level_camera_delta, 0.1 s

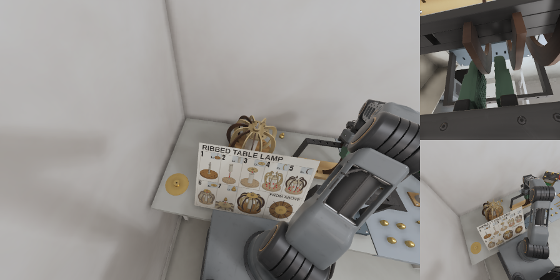R 552 548 349, -7 93 -35, 98 0 -19, 14. Base. Camera 737, 0 79 62, 100 0 0

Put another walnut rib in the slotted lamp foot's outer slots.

R500512501500500500500 B500500500
